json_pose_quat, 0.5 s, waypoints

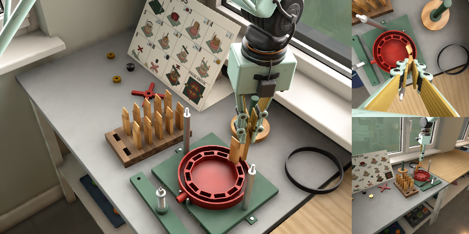R 863 -4 194, -1 1 -100, 86 -52 -2, 10. Base. Camera 319 -409 906, 44 55 -71, 78 -63 -1
{"arm": {"position": [0.863, -0.004, 0.194], "rotation": [0.007, -0.871, -0.492, 0.004], "gripper": 0.010}, "base": [0.000, 0.000, 0.000]}

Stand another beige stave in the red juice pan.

{"arm": {"position": [0.862, -0.004, 0.141], "rotation": [0.002, -0.872, -0.490, -0.001], "gripper": 0.000}, "base": [0.000, -0.001, 0.000]}
